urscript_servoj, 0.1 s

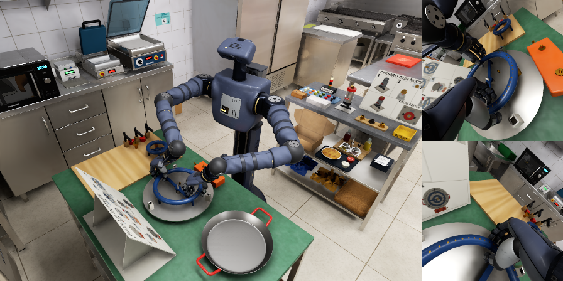R joints 95 1 -108 63 -102 103 -40, 610 -57 932, 3 3 -100, 18 -98 -2, 30, tips 15 23 124, 21 68 125, 4 68 125, -13 67 122, -28 68 110. L joints 85 44 -90 86 110 -58 -46, 574 147 938, 3 2 -100, -18 98 2, 33, tips 15 -22 125, 22 -69 126, 4 -71 126, -12 -72 121, -27 -70 109. Torso joints 675. Base. Camera 1199 688 1819, -65 -49 -59, -61 79 2
servoj([1.6506, 0.0210, -1.8770, 1.0955, -1.7838, 1.7987, -0.6961]) # right
rq_move(175) # right
set_thumb([0.015, 0.023, 0.124]) # right
set_index([0.021, 0.068, 0.125]) # right
set_middle([0.004, 0.068, 0.125]) # right
set_ring([-0.013, 0.067, 0.122]) # right
set_little([-0.028, 0.068, 0.110]) # right
servoj([1.4899, 0.7686, -1.5704, 1.5022, 1.9221, -1.0104, -0.7986]) # left
rq_move(166) # left
set_thumb([0.015, -0.022, 0.125]) # left
set_index([0.022, -0.069, 0.126]) # left
set_middle([0.004, -0.071, 0.126]) # left
set_ring([-0.012, -0.072, 0.121]) # left
set_little([-0.027, -0.070, 0.109]) # left
set_torso([0.675])
set_base([0.000, 0.000, 0.0000])

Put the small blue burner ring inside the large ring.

rq_move(158) # right
set_thumb([0.015, 0.021, 0.124]) # right
set_index([0.021, 0.072, 0.125]) # right
set_middle([0.004, 0.073, 0.125]) # right
set_ring([-0.013, 0.073, 0.122]) # right
set_little([-0.028, 0.075, 0.110]) # right
rq_move(158) # left
set_thumb([0.015, -0.021, 0.125]) # left
set_index([0.021, -0.072, 0.126]) # left
set_middle([0.004, -0.073, 0.126]) # left
set_ring([-0.012, -0.073, 0.121]) # left
set_little([-0.027, -0.074, 0.109]) # left
